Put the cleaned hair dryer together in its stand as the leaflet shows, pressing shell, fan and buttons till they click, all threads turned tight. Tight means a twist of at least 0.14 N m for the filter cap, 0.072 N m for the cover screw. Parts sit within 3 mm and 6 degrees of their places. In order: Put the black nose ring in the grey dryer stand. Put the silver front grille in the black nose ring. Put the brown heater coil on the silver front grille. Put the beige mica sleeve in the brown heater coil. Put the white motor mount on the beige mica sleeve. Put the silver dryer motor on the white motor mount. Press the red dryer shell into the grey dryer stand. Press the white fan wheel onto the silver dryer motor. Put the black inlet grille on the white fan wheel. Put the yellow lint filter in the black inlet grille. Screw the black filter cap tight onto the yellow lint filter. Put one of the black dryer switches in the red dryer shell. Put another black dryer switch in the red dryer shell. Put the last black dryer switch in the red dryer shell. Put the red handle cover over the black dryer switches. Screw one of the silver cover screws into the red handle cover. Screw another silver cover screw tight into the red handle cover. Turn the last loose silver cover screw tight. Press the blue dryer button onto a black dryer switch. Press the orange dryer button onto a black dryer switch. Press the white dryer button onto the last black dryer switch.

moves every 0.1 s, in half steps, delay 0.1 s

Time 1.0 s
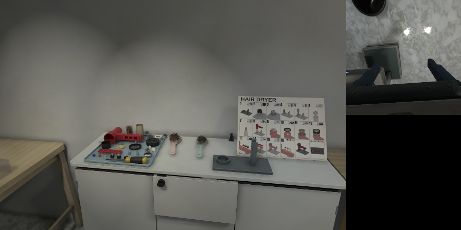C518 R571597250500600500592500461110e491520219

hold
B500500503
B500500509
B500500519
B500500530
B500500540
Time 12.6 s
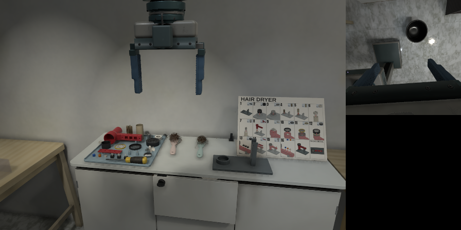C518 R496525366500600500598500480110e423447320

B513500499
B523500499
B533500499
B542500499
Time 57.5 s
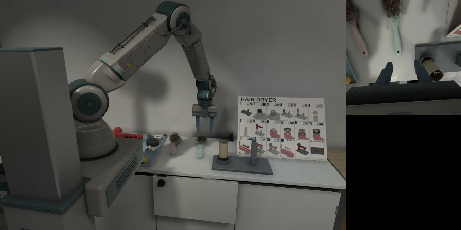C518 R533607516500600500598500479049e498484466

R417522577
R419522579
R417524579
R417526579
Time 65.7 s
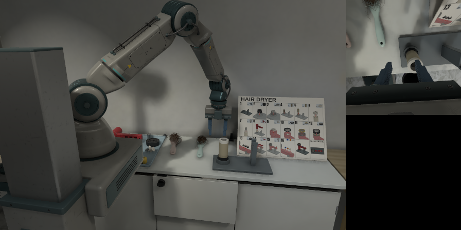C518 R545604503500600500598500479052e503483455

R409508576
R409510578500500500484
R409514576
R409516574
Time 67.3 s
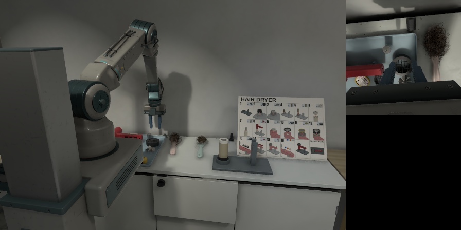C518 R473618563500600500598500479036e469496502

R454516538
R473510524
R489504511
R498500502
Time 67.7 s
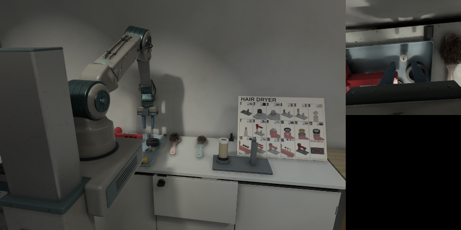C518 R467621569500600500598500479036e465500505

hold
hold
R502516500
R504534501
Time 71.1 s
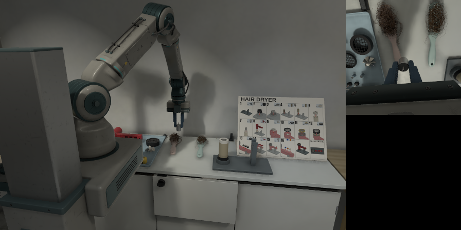C518 R512605531500600500598500479023e490481474

R586474429
R586476429
R584478429
R584478429
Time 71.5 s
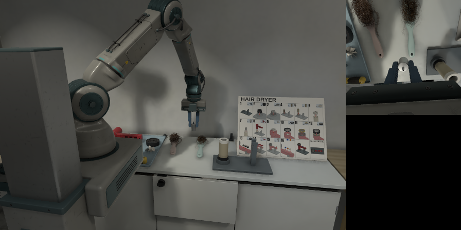C518 R529600516500600500598500479023e496479462

R586480429
R584482431
R576488436e528510454
R566494445e525512460
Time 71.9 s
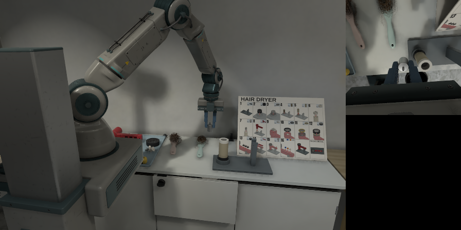C518 R546596502499600500598501479023e502479452

R549500457e521512473
R535502471500500498500e514508484
R518502484e507504491
R505502495
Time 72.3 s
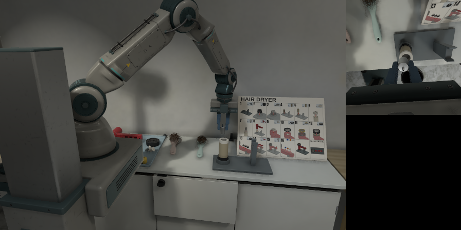C518 R555596494500600500598500479023e505481447

hold
hold
R500498500
hold
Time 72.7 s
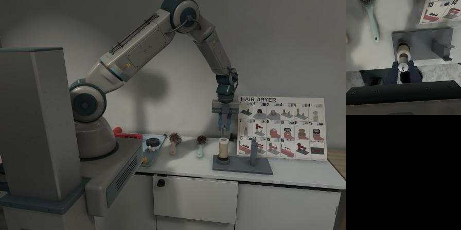C518 R555596494500600500598500479023e505481448

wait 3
R500514500
R500528500
R502536500
R502530500
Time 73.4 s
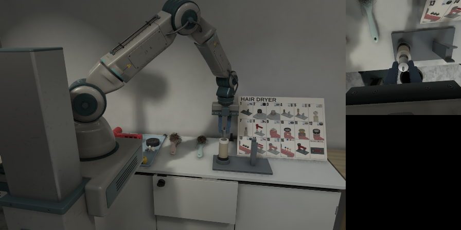C518 R556601494500600500598500479023e507484449

R500526498
R498522500
R500520500
R500518500
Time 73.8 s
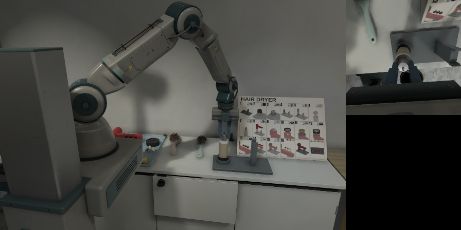C518 R556606494500600500598500479023e508486450

R500512500
R500506500
hold
hold
R500502500500500500513
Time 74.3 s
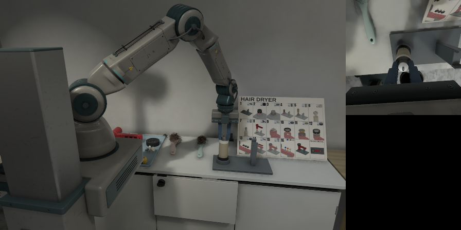C518 R556607494500600500598500479023e509487450

hold
hold
hold
R500492500
R500478500
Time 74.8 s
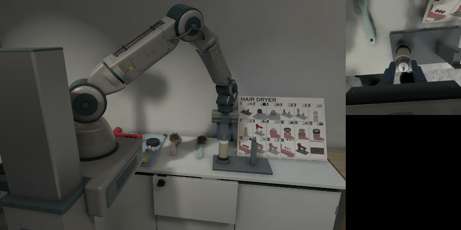C518 R555607494500600500598500479036e509487450

R498458500
R492440501
R469444512506500499500
R431466527514500498500
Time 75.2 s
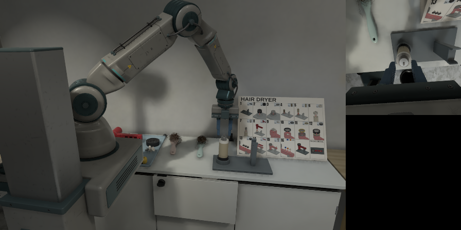C518 R555598494500600501598500479036e504480448

R402490539518500496500
R390504542520500495500
R389510544520500495500
R390514542520500497500
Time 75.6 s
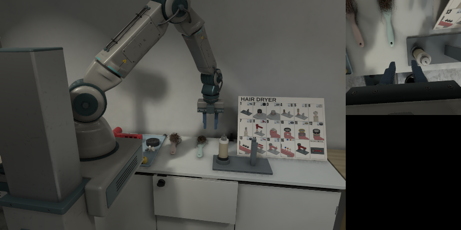C518 R535596502503599513598499479036e495472448

R392516542522500497540
R392518540522500497540
R394518540522500495535
R392518542520500495500
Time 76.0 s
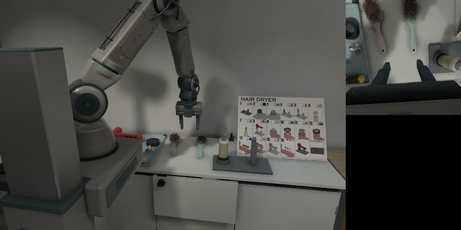C518 R514600510506596527598500479080e488468454

R390520542520500497500
R392520542520500497500
R394520540522500495500
R392520542522500495500
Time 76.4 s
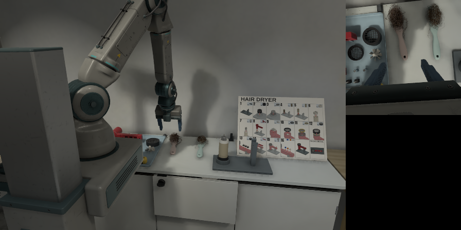C518 R492604519509591541598500479080e478468467

R392520542520500495500
R394522540520500495500
R394522540520500495500
R392522540520500497500
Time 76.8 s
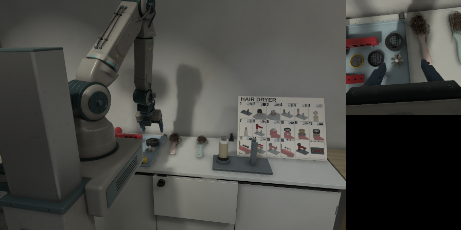C518 R470608527512584553598500479080e467473483

R392520542522500497500
R392522540522500495500
R394522540522500495500
R394522540520500495500
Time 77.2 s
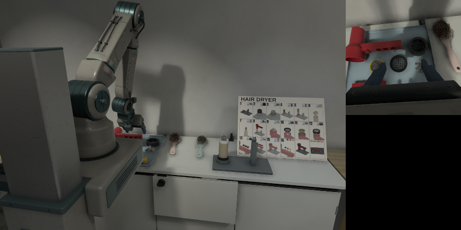C518 R449612535514575564598500478080e454483498

R394522540520500495500
R394522540518500496500
R398522537514500498500
R409522532
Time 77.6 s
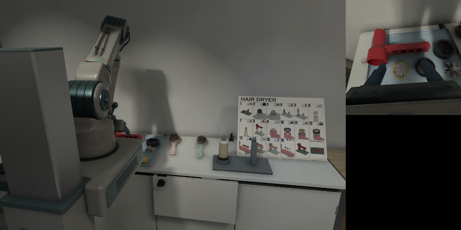C518 R427617543517566574598500478080e437494508

R426520524
R446514517
R467510510
R487504506
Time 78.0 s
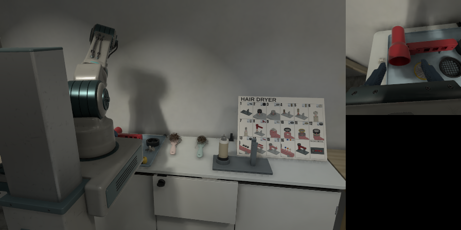C518 R414621548517564575598500478080e428499510

hold
hold
R504512516
R508526531500498500500
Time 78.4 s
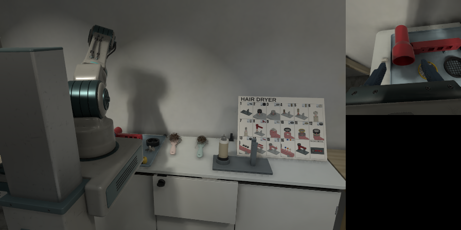C518 R413621548516564575598500478080e428499510

R509536541
R509532539
R506526531
R505518522
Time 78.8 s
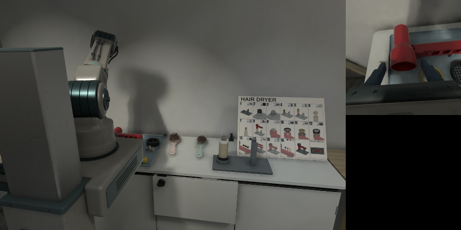C518 R414628556516564575598500479080e429506513

R504510512
R501504506
hold
hold
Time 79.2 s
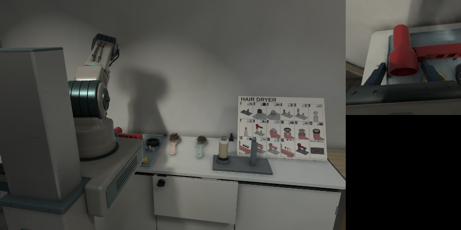C518 R415630559516564575598500479080e430507514

R500500498500500500474
hold
hold
hold
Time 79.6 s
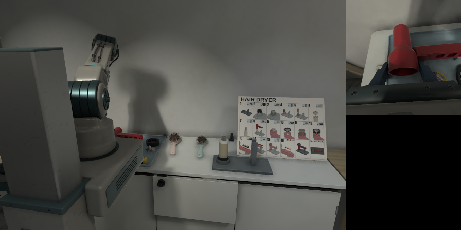C518 R415630558516564575598500479065e430507514

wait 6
R500488500
R502474500e509478491
R504454499e512456482
R508438497498500500500e513438472
R513422492492500501500e516414456
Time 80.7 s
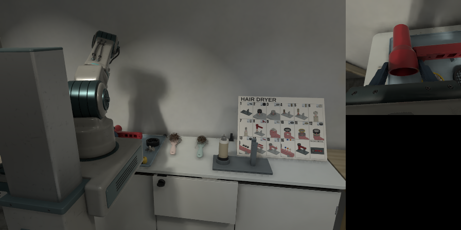C518 R415624558516565575598501479065e432499510

R523412487486500502500
R538408481476500503500
R555410473470500506500
R568418467467500506500
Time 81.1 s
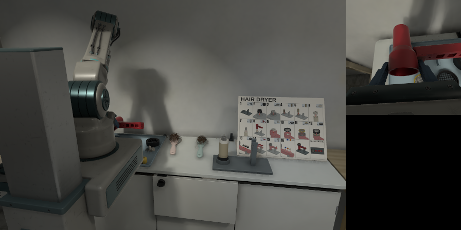C518 R421606555514574566598500479065e437477495

R576430464467500506500
R563448470472500506500
R546466478480500503500
R538478481484500502500
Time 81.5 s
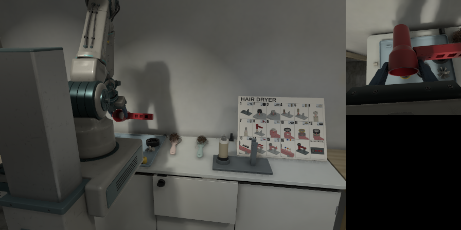C518 R434593549510586550598501479065e437463480

R536482483486500502500
R536480481486500502500
R538480481486500502500
R540476483486500502500e434498486
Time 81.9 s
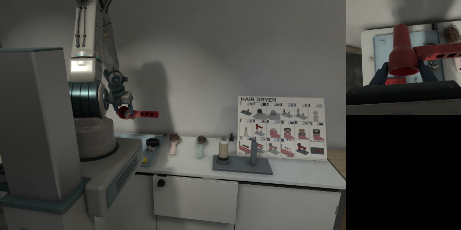C518 R441589545508591541598501479065e425461475

R550478478484500502500e461500493
R557478475482500502500e477500497
R569474469478500505500e488504502
R586470461472500506500
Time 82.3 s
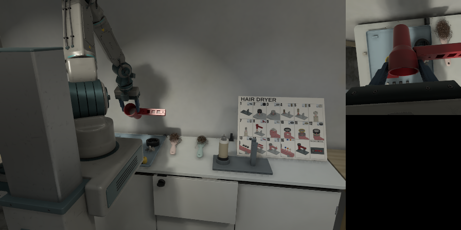C518 R451585541506595530598501480065e420461474

R601468453467500506500
R605470450464500505500
R605472450464500505500
R605476450467500506500
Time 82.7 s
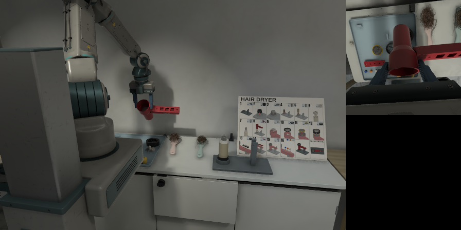C518 R470578531501600508598500479065e424463479

R607478450467500506500e543532549
R607480450467500506500e545540553
R605482450467500506500
R605484450467500506500
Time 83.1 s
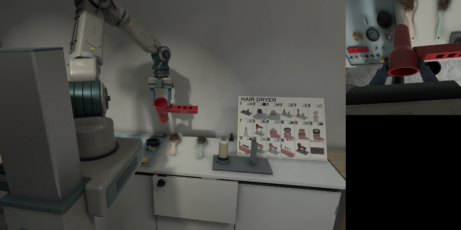C518 R492574521496599484598501479065e434470489

R607486450467500506500
R607488450467498506500
R607488450467498506500e576566545
R607490450467500506500
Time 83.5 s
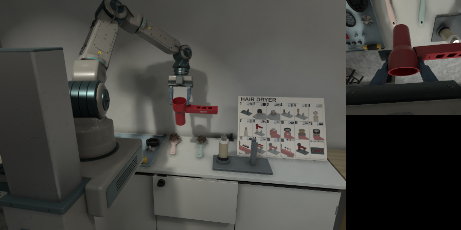C518 R513571511491592462598501479065e449481498

R607494450466500504500
R607496450466500504500
R605498452474500503500
R599502457484500502500
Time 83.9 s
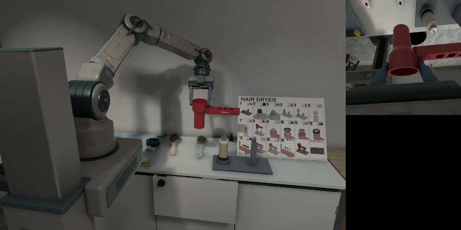C518 R535569501487580441598500479065e467496502

R586504463492498501500e572548493
R573506471e559542490
R556506479
R540506485
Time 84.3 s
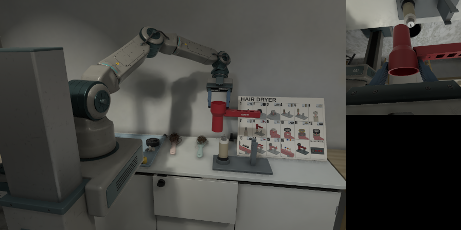C518 R551570494486577437598501479065e480505500

R521502491
hold
hold
hold
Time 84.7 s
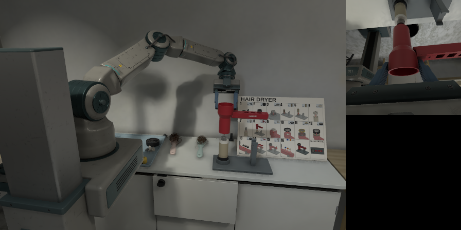C518 R555571493487577437598500480065e483506499

hold
R502516502498502500500
R502532504
R502542504
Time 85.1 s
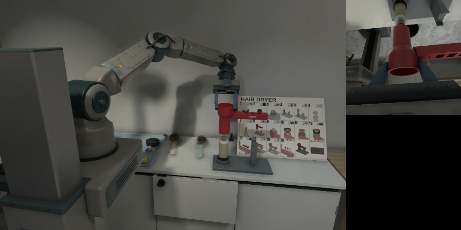C518 R556574493486576437598500479065e484508499

R500538502
R498534500
R500532500
R500534500
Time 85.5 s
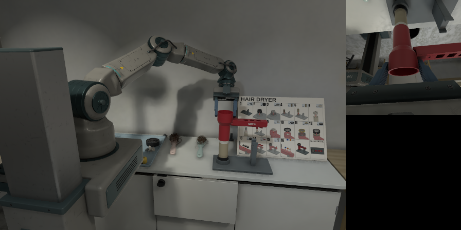C518 R556582493486576437598500479065e485512500

R500538498
R500544500
R500550500
R500548500
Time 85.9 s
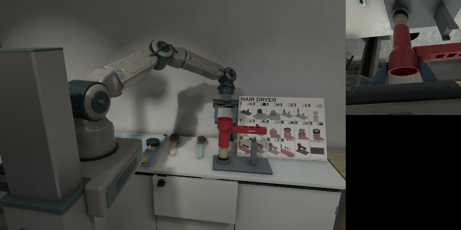C518 R556590493486576437598501479065e486516501

R500540498
R500524500
hold
hold
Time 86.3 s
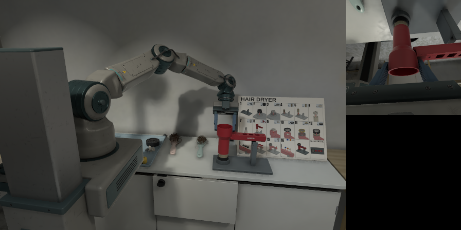C518 R556596493486576437598500479065e487519501

hold
R500504500
R498510500
R498514500
R500514500e499514506
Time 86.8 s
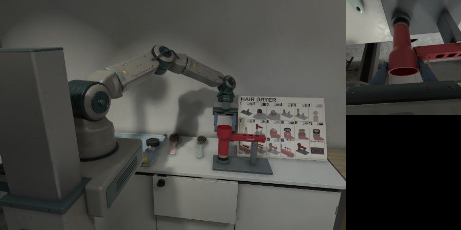C518 R555598493486576437598500479065e487520501

R500510500
R500506500
hold
hold
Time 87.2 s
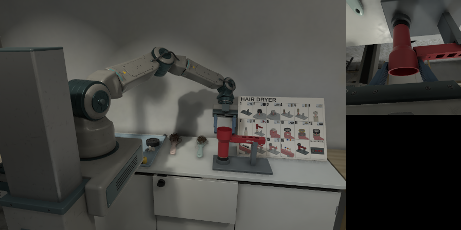C518 R555600493486576437598500479065e487522502

hold
R500506498
R500512498502500498500
R498520498
R498526500
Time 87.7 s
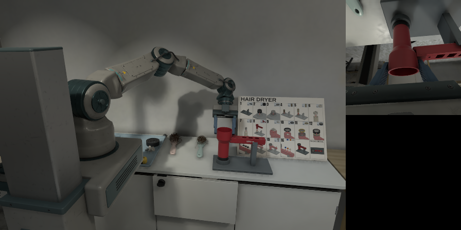C518 R555600493487576437598500479065e486522502

R500528500
R500524498
R500514498
R500502498
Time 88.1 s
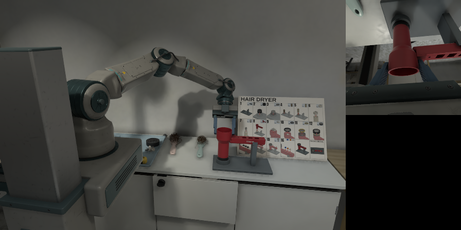C518 R555600493487576437598500479065e487522502

R500500498
hold
hold
R500500500
hold
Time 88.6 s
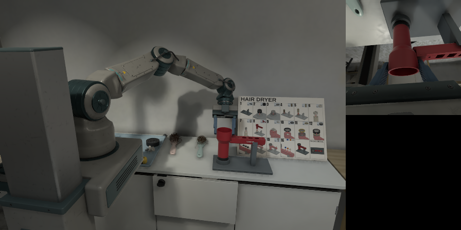C518 R555600493487577437598500479065e486521502

R500500500500500500515
hold
hold
hold
R501492508
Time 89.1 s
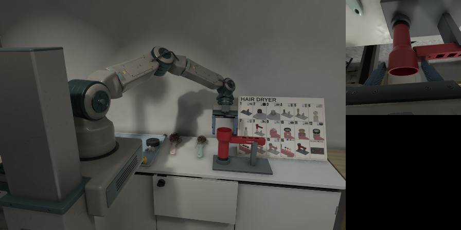C518 R555600493487577437598500479080e486521502

R502478518
R506462531
R509448541
R494454547504500499500
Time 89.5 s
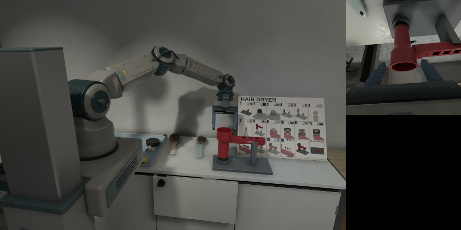C518 R556593499487577437598500479080e488521501

R464472549512500498500
R432496549518500496500e435446525
R409514546522500495500e415436527
R400528541524500495500e410438524
